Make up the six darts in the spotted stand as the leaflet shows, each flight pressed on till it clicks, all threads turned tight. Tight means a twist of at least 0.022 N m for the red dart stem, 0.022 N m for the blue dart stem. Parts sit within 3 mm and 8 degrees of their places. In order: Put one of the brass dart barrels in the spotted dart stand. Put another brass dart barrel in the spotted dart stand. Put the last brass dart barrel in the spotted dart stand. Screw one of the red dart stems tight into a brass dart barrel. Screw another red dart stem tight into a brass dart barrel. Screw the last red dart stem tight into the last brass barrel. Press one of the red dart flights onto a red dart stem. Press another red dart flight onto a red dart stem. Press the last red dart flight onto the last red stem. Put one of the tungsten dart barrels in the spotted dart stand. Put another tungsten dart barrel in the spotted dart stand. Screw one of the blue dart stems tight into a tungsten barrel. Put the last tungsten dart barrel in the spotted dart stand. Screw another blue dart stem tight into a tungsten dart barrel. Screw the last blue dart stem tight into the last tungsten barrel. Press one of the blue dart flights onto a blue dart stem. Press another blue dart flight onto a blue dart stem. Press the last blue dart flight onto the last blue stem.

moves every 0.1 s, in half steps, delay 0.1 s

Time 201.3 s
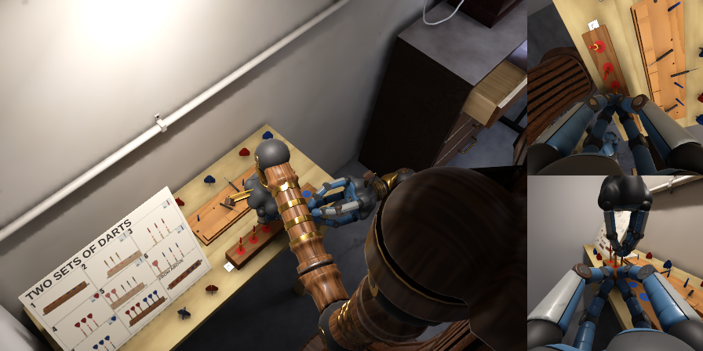C557 R547830434406501465477571567015t500483679i517500679m500517679r483500679e676761410 L514826428501600500415501552000t500508680i508499680m499490680r490500679e551766331

L501506496500594500500t497488493
L501506496500570500500t497488493
L499506494500532500500t497488493
Lt497488493
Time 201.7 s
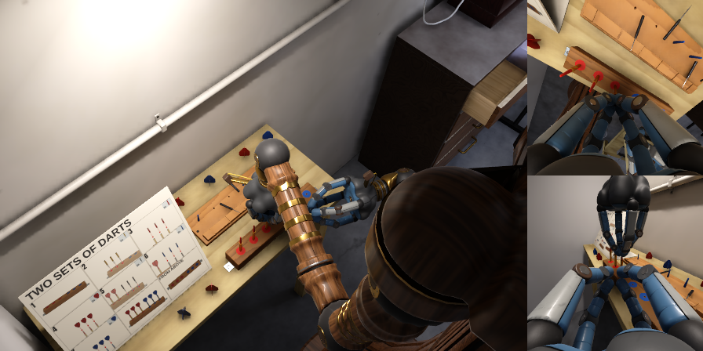C557 R547830434406501465477571567015t500483679i517500679m500517679r483500679e676761410 L514826428500600500449501586000t500508680i508499680m499490680r490500679e551766331

L501506496500502500500t497488493
Lt497488493
L501502496t497488493
L501496496t497488493
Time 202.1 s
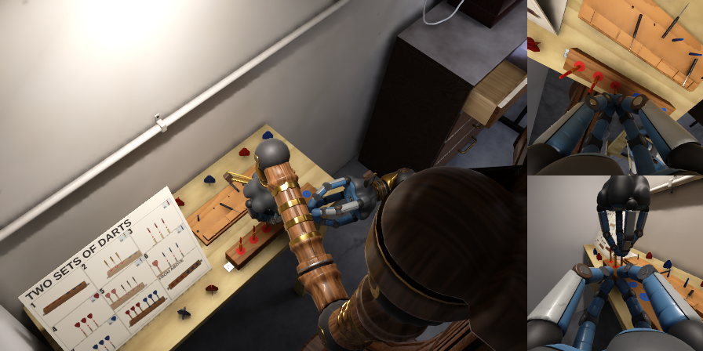C557 R547830434406501465477571567015t500483679i517500679m500517679r483500679e676761410 L514826428500600500449501586000t500508680i508499680m499490680r490500680e551766331

L499494497500476500500t497488493r517500490
L499494497502438501500t497488493
L501496496502414501500t497488493
L501500496500408500500t497488493r517501490
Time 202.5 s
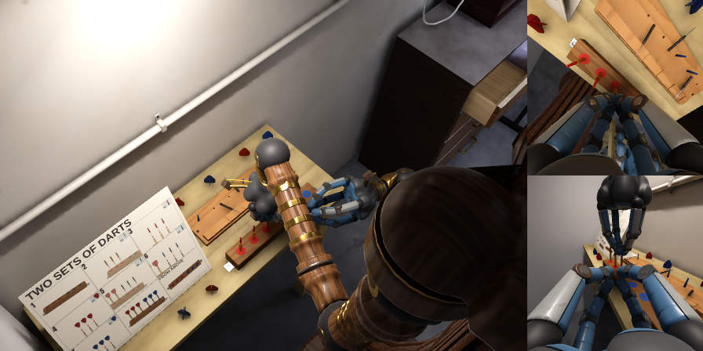C557 R547830434406501465477571566015t500483679i517500679m500517679r483500679e676761410 L514825428500600500415500552000t500508680i508499680m499490680r490500680e551766331

L499500497500406500500t497488493
L499498497500406500500t497488493
L499498497500408500500t497488493
L501500498500408500500t497488493
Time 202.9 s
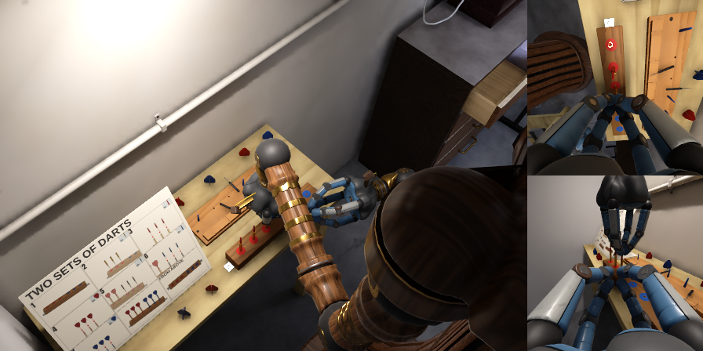C557 R547830434406501465477571566015t500483679i517500679m500517679r483500679e676761410 L514825428500600500400500493000t500508680i508499680m499490680r490500680e551766331

L501500498501408498500t497488493
L499498497501406498500t497488493
L501498496500406500500t497488493
L501498496500408500500t497488493
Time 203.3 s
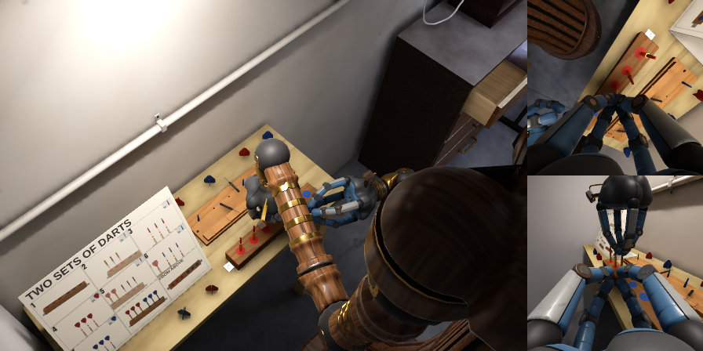C557 R547830434406501465477571566015t500483679i517500679m500517679r483500679e676761410 L514825428500600500430500429000t500508680i508499680m499490680r490500680e551766331

L499500497500408500500t497488493
L499500497500406500500t497488493m502519488
L499498497500406500500t497488493
L499498497501408498500t497488493
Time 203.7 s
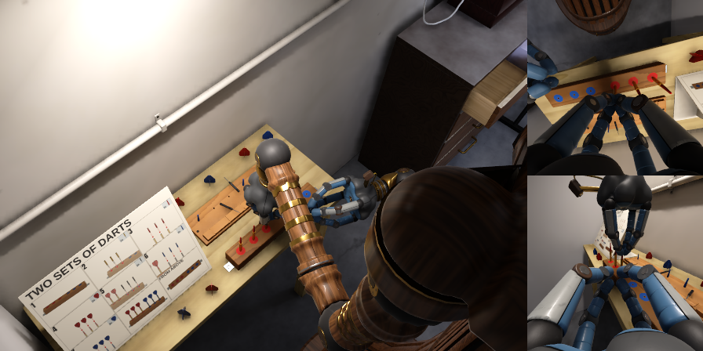C557 R547830434406501465477571566015t500483679i517500679m500517679r483500679e676761410 L514826428500600500493500400000t500508680i508499680m499490680r490500679e551766331

L499498497501408498500t497488493
L501500496500406500500t497488493
L499500497500406500500t497488493
L499498497500408500500t497488493
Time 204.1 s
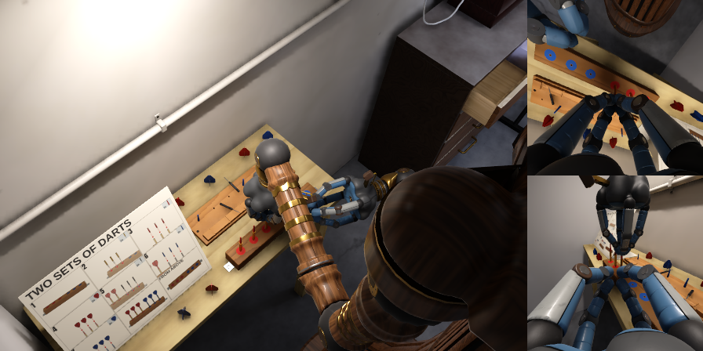C557 R547830434406501465477571567015t500483679i517500679m500517679r483500679e676761410 L514826428500600500560500420000t500508680i508499680m499490680r490500679e551766331

L501498498500408500500t497488493e508500506
L501498498500408500500t497488493
L502500497500400500500t497488493
L501500496502404501500t497488493
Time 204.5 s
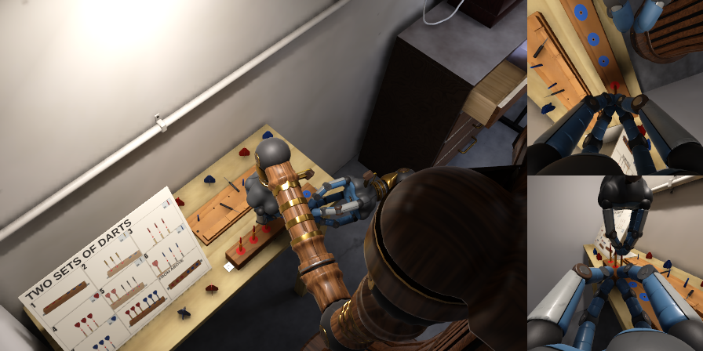C557 R547830434406501465477571566015t500483679i517500679m500517679r483500679e676761410 L514826428500600499598500479000t500508680i508499680m499490680r490500679e552766332

L499498497502408501500t497488493i486500492m501519489
L499498497500406500500t497488493
L499498497500406500500t497488493
L499498497500408500500t497488493m501519488
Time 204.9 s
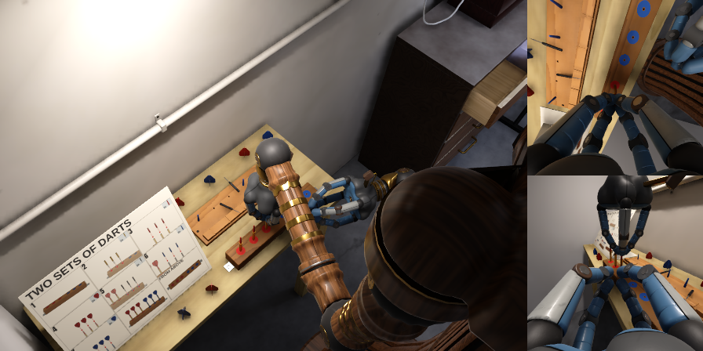C557 R547830434406501465477571567015t500483679i517500679m500517679r483500679e676761410 L514826428500600499583501556000t500508680i508499680m499490680r490500679e552766332

L499498497502408501500t497488493
L501500496502406501500t497488493
L501500496501406498500t497488493
L499498497501408498500t497488493
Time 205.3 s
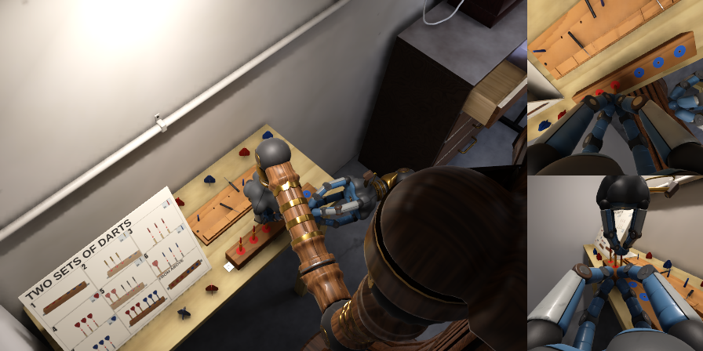C557 R547830434406501465477571566015t500483679i517500679m500517679r483500679e676761410 L514826428500600500534500594000t500508680i508500680m499490680r490500679e552766332

L501500498500416500500t497488493
L501506498500450500500t497488493
L501510496500494500500t497488493
L501508496500542500500t497488493
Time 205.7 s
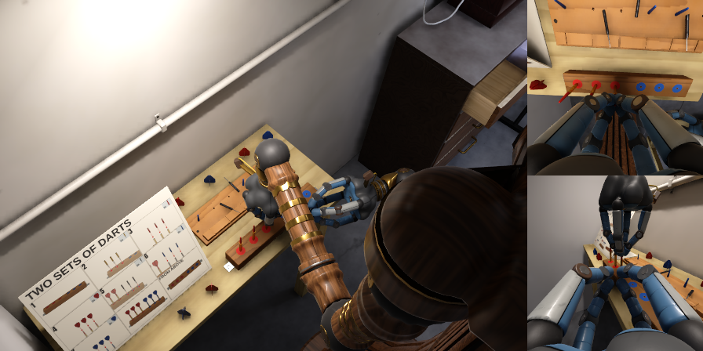C557 R547830434406501465477571567015t500483679i517500679m500517679r483500679e676761410 L514826428500600500497500600000t500508680i508500680m499490680r490500679e552766332

L501506496500578500500t497488493
L499506497500594500500t497488493
L498506496500596500500t497488493
L499506494500596500500t497488493
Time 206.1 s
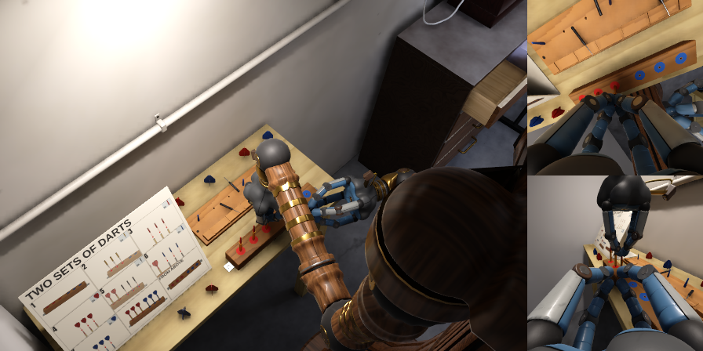C557 R547830434406501465477571567015t500483679i517500679m500517679r483500679e676761410 L514826428500600500557500582000t500508680i508500680m499490680r490500679e552766332

L501506496500596500500t497488493
L501506496500596500500t497488493
L499506494500596500500t497488493
L499506494500594500500t497488493
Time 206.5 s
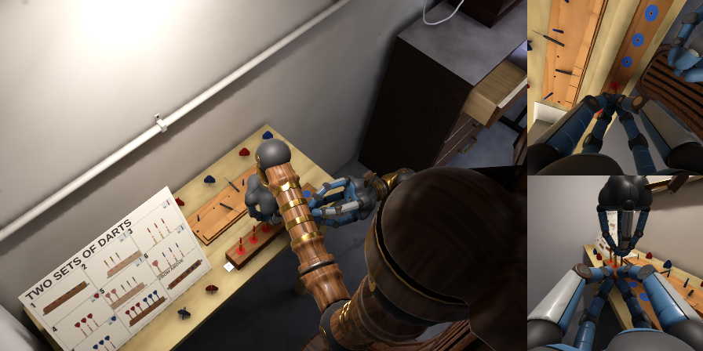C557 R547830434406501465477571567015t500483679i517500679m500517679r483500679e676761410 L514826428500600500597500524000t500508680i508500680m499490680r490500679e551766331

L499506494500594500500t497488493
L501506496500596500500t497488493
L501506496500596500500t497488493
L498506496500596500500t497488493
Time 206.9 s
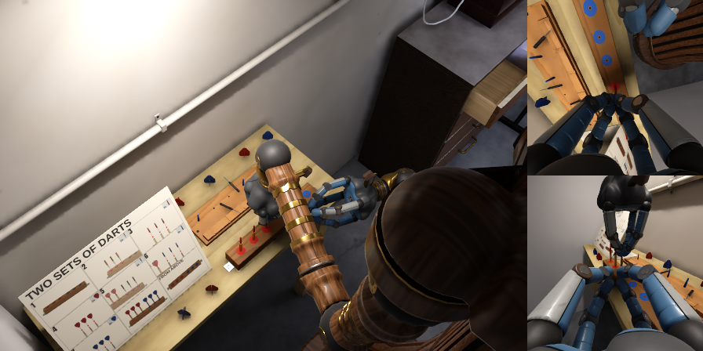C557 R547830434406501465477571567015t500483679i517500679m500517679r483500679e676761410 L514826428500600501589501455000t500508680i508500680m499490680r490500679e551766331

L498506496500596500500t497488493
L501506496499596502500t497488493
L501506496499596502500t497488493
L498506496498594499500t497488493
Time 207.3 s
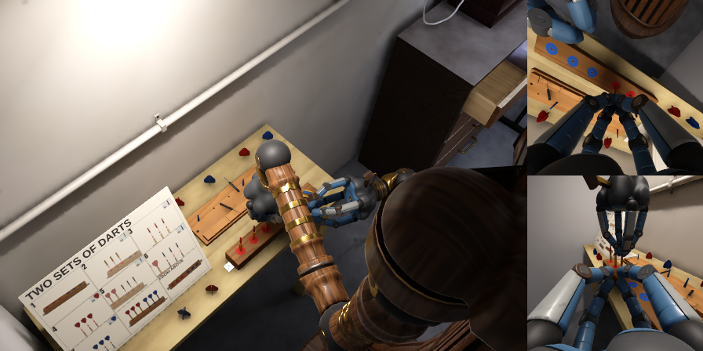C557 R547830434406501465477571567015t500483679i517500679m500517679r483500679e676761410 L514826428500600501537501407000t500508680i508500680m499490680r490500679e551766331

L498506496498594499500t497488493
L499506494500596500500t497488493
L501506496500596500500t497488493
L501506496500596500500t497488493
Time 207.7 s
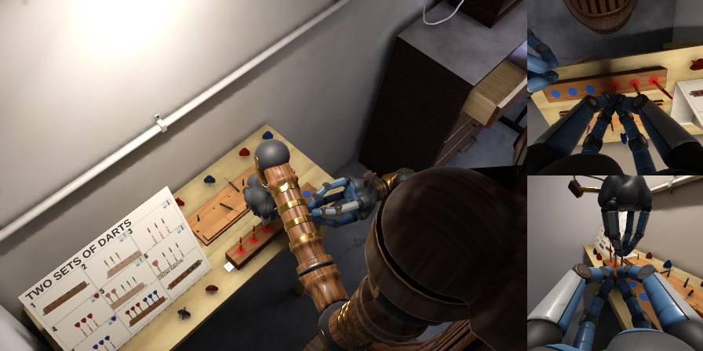C557 R547830434406501465477571567015t500483679i517500679m500517679r483500679e676761410 L514826428501600500468500405000t500508680i508500680m499490680r490500679e551766331

L501506496499596502500t497488493
L499506494501596503500t497488493
L498506496500594500500t497488493e506500502
L499506494500594500500t497488493
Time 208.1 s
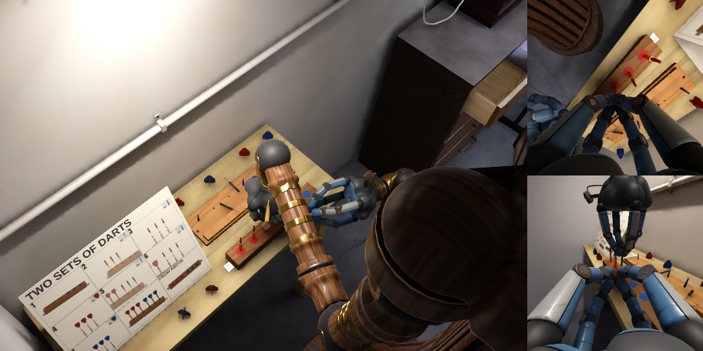C557 R547830434406501465477571567015t500483679i517500679m500517679r483500679e676761410 L514826428500600500415500448000t500508680i508500680m499490680r490500679e551766331

L502506497500600500500t497488493r516501491
L498506496500598500500t497488493
L498506496500596500500t497488493
L501506496500596500500t497488493i485499491r516501490
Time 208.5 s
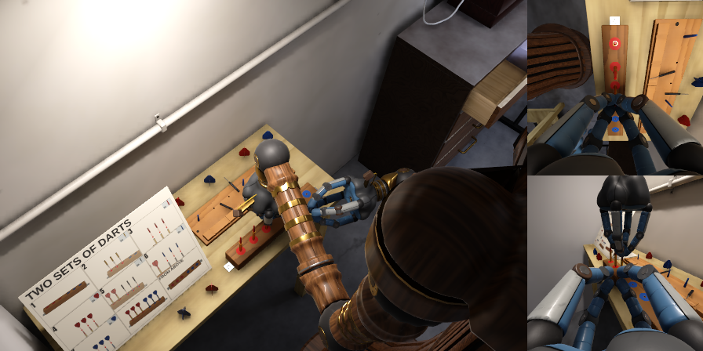C557 R547830434406501465477571567015t500483679i517500679m500517679r483500679e676761410 L514826428501600500402501519000t500508680i508500680m499490680r490500680e551766331

L501506496500596500500t497488493
L499506494500596500500t497488493
L501506496500594500500t497488493
L501506496502570501500t497488493
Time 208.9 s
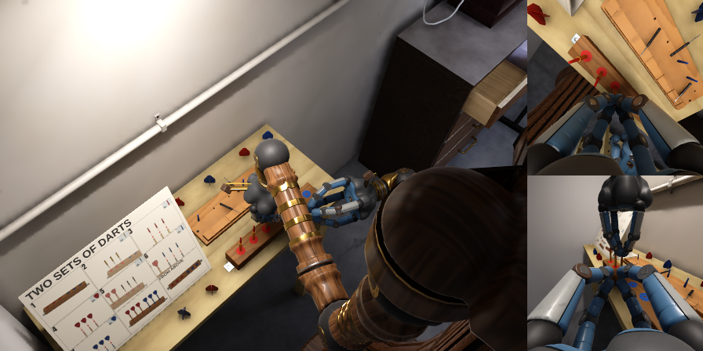C557 R547830434406501465477571567015t500483679i517500679m500517679r483500679e676761410 L514827428501600500438501579000t500508680i508499680m499490680r490500679e551766332

L499506494502532501500t497488493
Lt497488493
L501506496500502500500t497488493
Lt497488493
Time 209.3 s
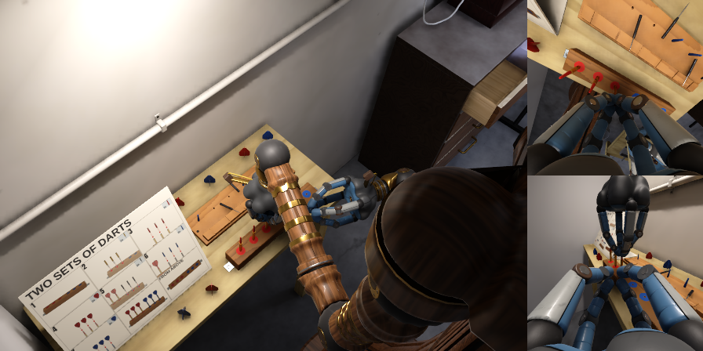C557 R547830434406501465477571567015t500483679i517500679m500517679r483500679e676761410 L514827428500600500449500586000t500508680i508499680m499490680r490500679e551766331

L501502496t497488493
L499496494t497488493
L498494496500476500500t497488493
L499494497500438500500t497488493
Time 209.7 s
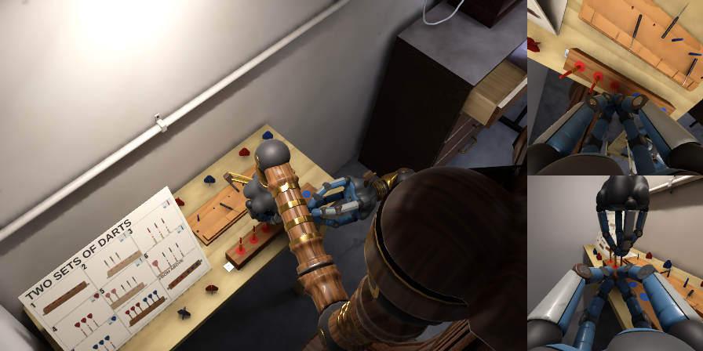C557 R547830434406501465477571566015t500483679i517500679m500517679r483500679e676761410 L514826428500600500443500582000t500508680i508499680m499490680r490500679e551766331

L502496497500414500500t497488493
L501498496500408500500t497488493
L499500497500406500500t497488493
L499500497500406500500t497488493
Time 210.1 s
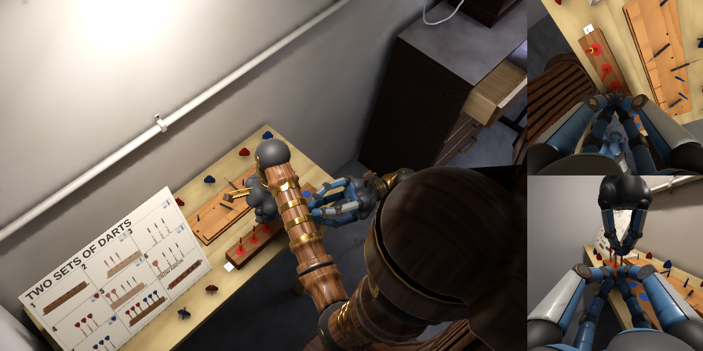C557 R547830434406501465477571567015t500483679i517500679m500517679r483500679e676761410 L514826428500600500404500528000t500508680i508499680m499490680r490500679e551766331

L499500497500408500500t497488493
L499498497500408500500t497488493
L501498498501406498500t497488493
L501498498501406498500t497488493
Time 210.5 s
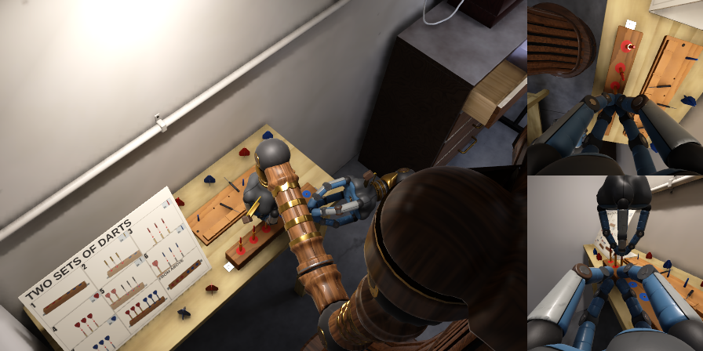C557 R547830434406501465477571566015t500483679i517500679m500517679r483500679e676761410 L514826428500600500409500458000t500508680i508499680m499490680r490500679e551766331

L501500496500408500500t497488493
L499500497500408500500t497488493
L499498497500406500500t497488493
L499498497500406500500t497488493
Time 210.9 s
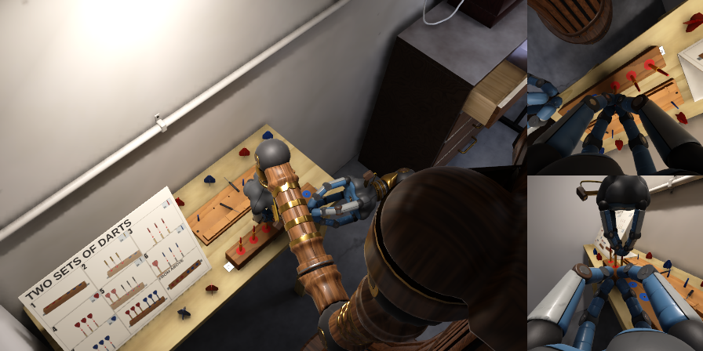C557 R547830434406501465477571567015t500483679i517500679m500517679r483500679e676761410 L514826428500600500459500409000t500508680i508499680m499490680r490500679e551766331

L499500497500408500500t497488493
L499500497501408498500t497488493
L501498496501406498500t497488493
L501498496500406500500t497488493
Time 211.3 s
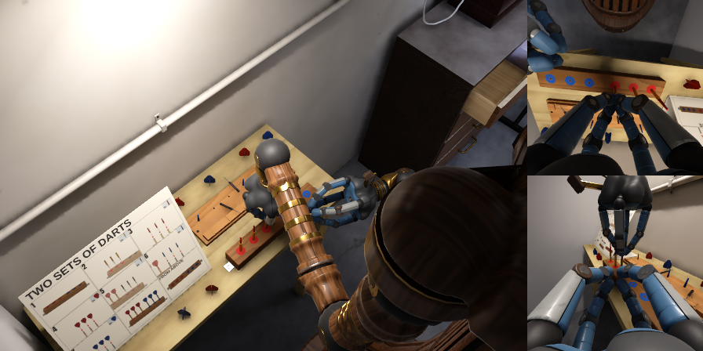C557 R547830434406501465477571566015t500483679i517500679m500517679r483500679e676761410 L514826428500600500529500404000t500508680i508499680m499490680r490500679e551766331

L499498497500408500500t497488493e508498506
L501498498500408500500t497488493
L502500497500400500500t497488493
L499500497500402500500t497488493
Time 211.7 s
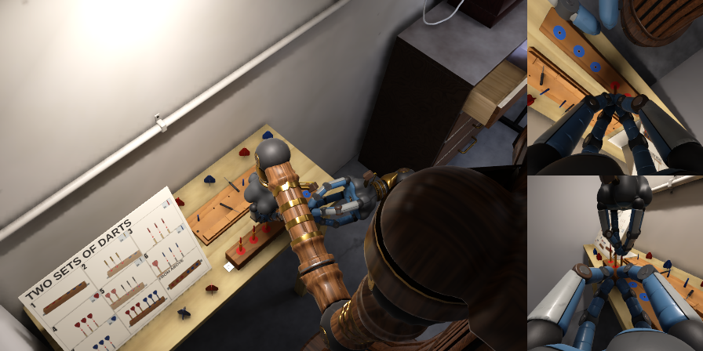C557 R547830434406501465477571566015t500483679i517500679m500517679r483500679e676761410 L514826428500600500584500446000t500508680i508499680m499490680r490500679e552766331

L499498497502406501500t497488493
L499498497502408501500t497488493
L501500496500408500500t497488493r516501491
L499500497501406498500t497488493
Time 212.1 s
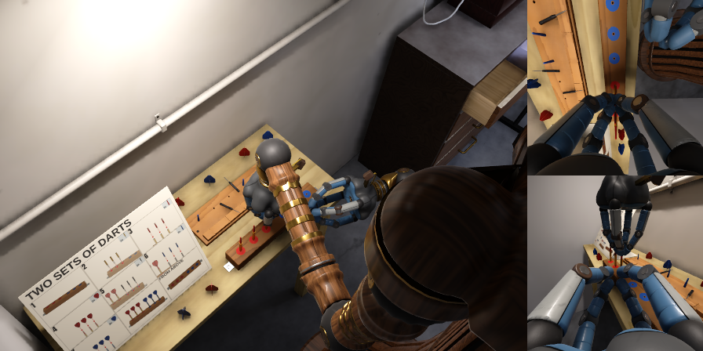C557 R547830434406501465477571567015t500483679i517500679m500517679r483500679e676761410 L514826428500600500599500514000t500508680i508499680m499490680r490500679e552766331

L499498497500406500500t497488493
L499498497500408500500t497488493r517501490
L499498497502408501500t497488493
L501498496502406501500t497488493
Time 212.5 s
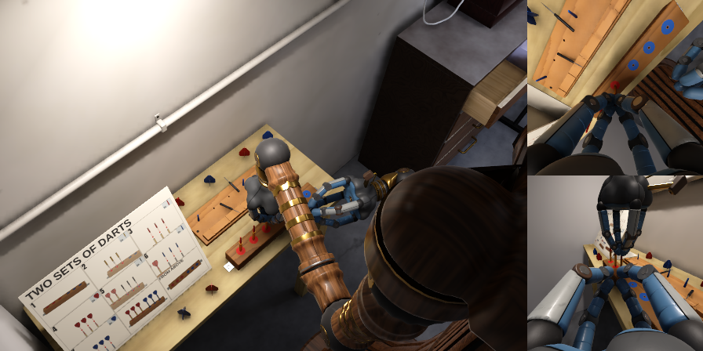C557 R547830434406501465477571566015t500483679i517500679m500517679r483500679e676761410 L514826428500600500565500576000t500508680i508499680m499490680r490500680e552766332

L502502497500432500500t497488493r516501490
L502510497500470500500t497488493
L499510497500518500500t497488493
L499506497500564500500t497488493
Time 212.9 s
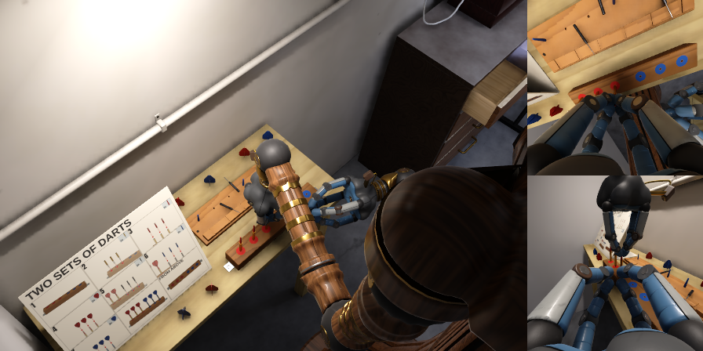C557 R547830434406501465477571567015t500483679i517500679m500517679r483500679e676761410 L514827428500600500545500589000t500508680i508499680m499490680r490500679e552766332

L499506497500588500500t497488493
L498506496500596500500t497488493
L499506494500596500500t497488493
L501506496500596500500t497488493
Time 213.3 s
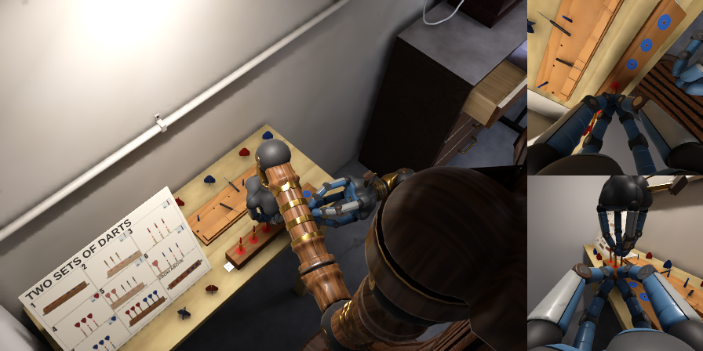C557 R547830434406501465477571566015t500483679i517500679m500517679r483500679e676761410 L514827428499600500591501541000t500508680i508499680m499490680r490500679e552766331

L501506496500596500500t497488493
L501506496500596500500t497488493
L498506496500594500500t497488493
L498506496498594499500t497488493
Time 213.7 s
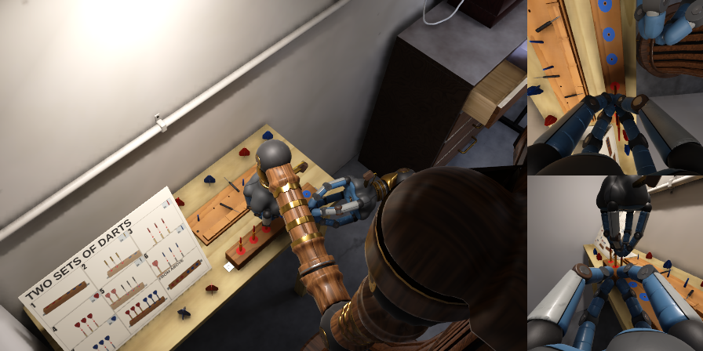C557 R547830434406501465477571567015t500483679i517500679m500517679r483500679e676761410 L514827428499600501596501471000t500508680i508499680m499490680r490500679e551766331

L501506496498596499500t497488493
L501506496500596500500t497488493
L499506497500596500500t497488493
L499506497500596500500t497488493r516500491
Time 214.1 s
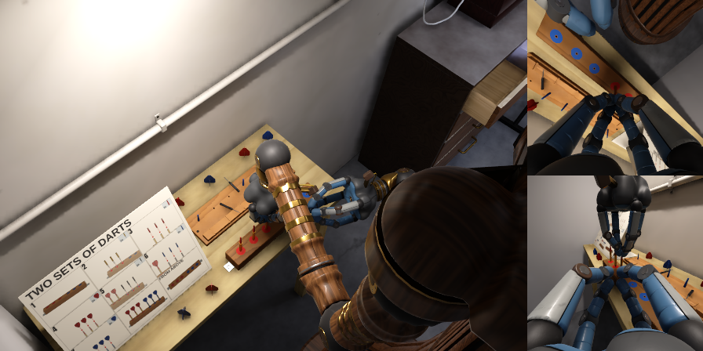C557 R547830434406501465477571567015t500483679i517500679m500517679r483500679e676761410 L514827428500600500553500415000t500508680i508499680m499490680r490501679e551766331

L501506496500596500500t497488493
L499506494500594500500t497488493
L498506496500594500500t497488493i485501491r516498490
L499506497500596500500t497489493
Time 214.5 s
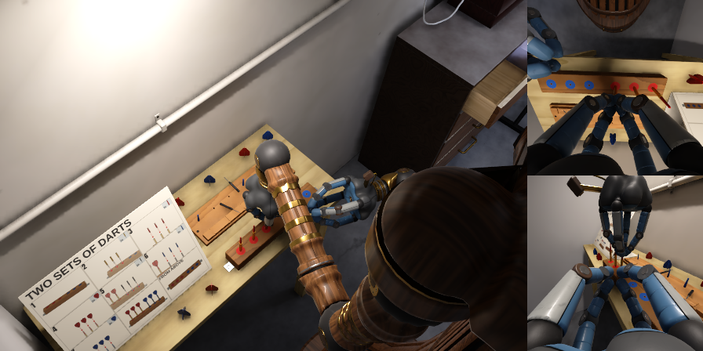C557 R547830434406501465477571567015t500483679i517500679m500517679r483500679e676761410 L514827428500600500485500401000t500508679i508498679m497490680r490501680e551766331

L501506496500596500500t497489493i486502491m504518489
L501506496499596502500t497489493r516497490
L501506496499596502500t497489494i486503492
L501506496500596500500t497489494m505518489r516496491
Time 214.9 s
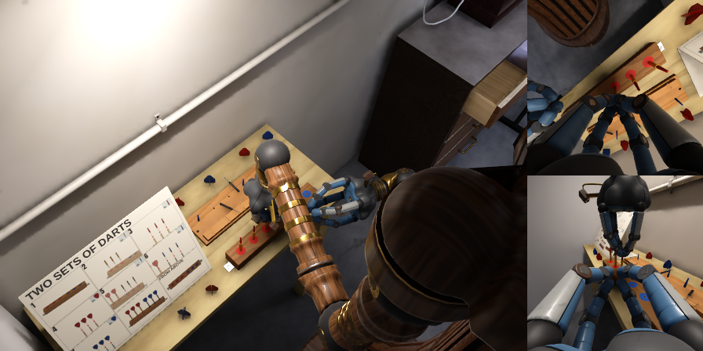C557 R547830434406501465477571567015t500483679i517500679m500517679r483500679e676761410 L514827428500600500424500435000t500508679i508498679m497491680r490501679e551766331

L498506496500596500500t497489494
L498506496500594500500t497488493
L501506496500594500500t497488493r517496490
L501506496500596500500t497488493
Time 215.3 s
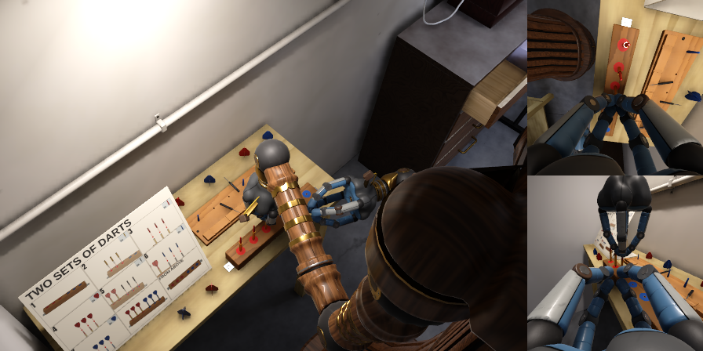C557 R547830434406501465477571567015t500483679i517500679m500517679r483500679e676761410 L514827428500600500400500500000t500508679i508498679m497491680r489501680e550766331

L501506496500596500500t497488493i486503491e506500502
L501506496500596500500t497488493m506518489r517495490
L501506496500598500500t497488493
L499506494500566500500t497489493i486504492
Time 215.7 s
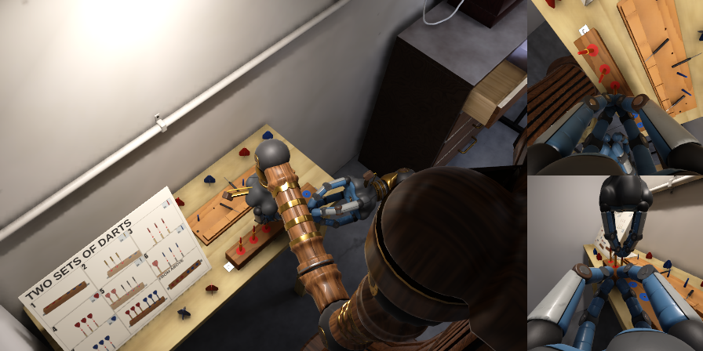C557 R547830434406501465477571567015t500483679i517500679m500517679r483500679e676761410 L514827428500600500424500565000t500508679i508499679m497491680r489501680e551766331

L501506496500526500500t497489493
Lt497489494
Lt497489494
Lt497490495i487503493m504516491r514496492
L499502494t499496498i495501498m502507497r506498497
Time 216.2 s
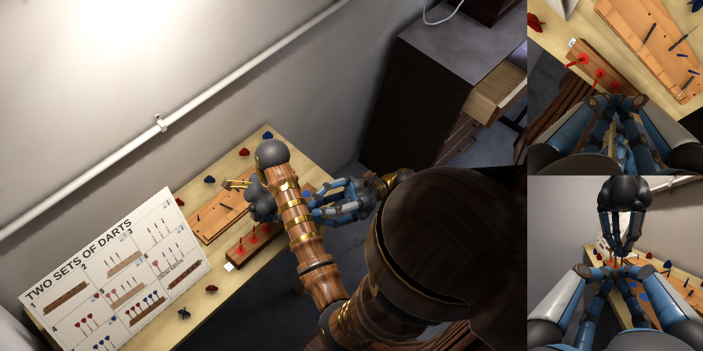C557 R547830434406501465477571567015t500483679i517500679m500517679r483500679e676761410 L514827428500600500432500573000t500508679i508499680m497491680r489501680e551766331

L499496494t500500499i501500500m500499500r499500500
L499496497t500501500
L499498497500498500500t500502499i502500499m500499499r499500499
L499500497500468500500t500502499i502500499m500498499r498500499
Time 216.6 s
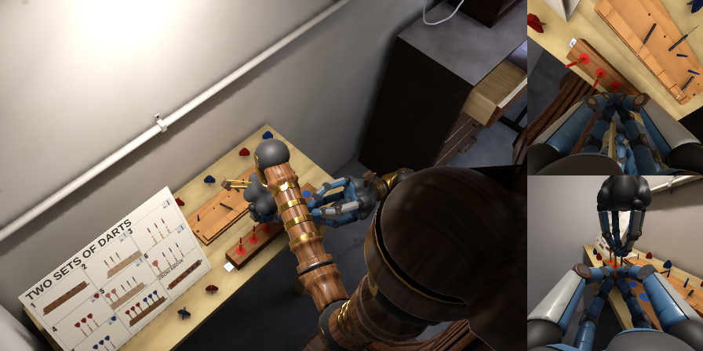C557 R547830434406501465477571566015t500483679i517500679m500517679r483500679e676761410 L514826428500600499431501573003t500511679i510499680m497488680r487501680e551766331

L501502496502432501500t500504499i505500499m500496499r496500499
L502504497502412501500t500505500i506501500m502494500r495500500
L499504497500408500500i505501500m502496500r497499500
L498504499500406500500
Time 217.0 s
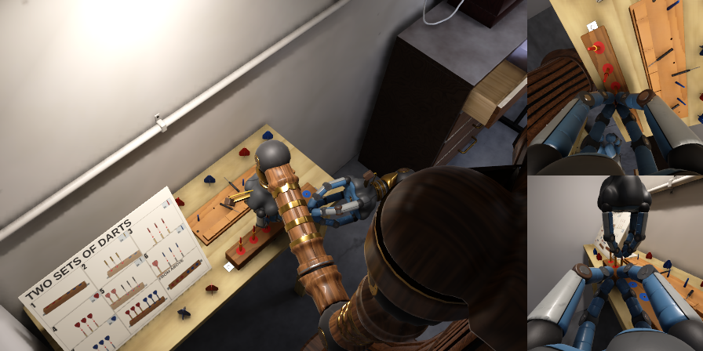C557 R547830434406501465477571567015t500483679i517500679m500517679r483500679e676761410 L514827428500600500401500512013t500516679i516500679m499483679r483500679e551766331

L499504497500406500500m501500500
L501504498500408500500r501500500
L501504498501408498500
L499504497501414498500
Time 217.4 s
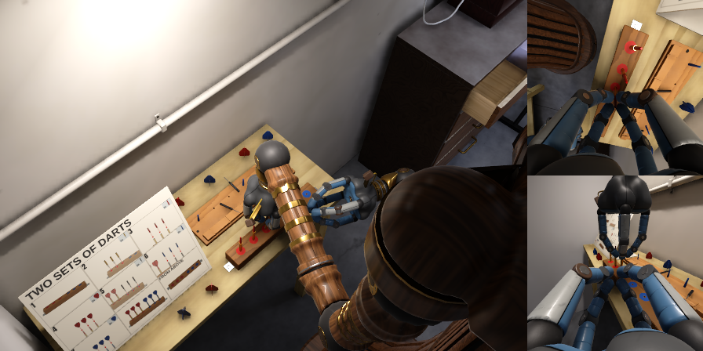C557 R547830434406501465477571566015t500483679i517500679m500517679r483500679e676761410 L514828428500600500413500451013t500516679i516500679m500483679r484500679e551766331

L499502494500446500500
L501500496
hold
hold
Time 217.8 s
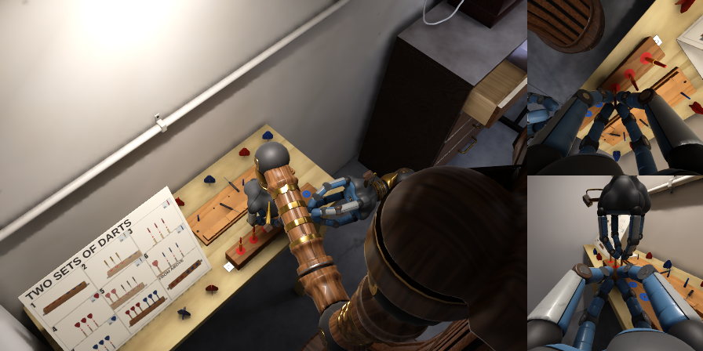C557 R547830434406501465477571567015t500483679i517500679m500517679r483500679e676761410 L514829428500600500427500432013t500516679i516500679m500483679r484500679e551766331

Lt500497500i497500500m500504500r503500500
Lt500495500i495500500m500506500r505500500
Lt500495500i495500500m500506500r506500500
Lt500495500i494500500m500507499r506500500
Lt500494500i494500499m500507499r507500499
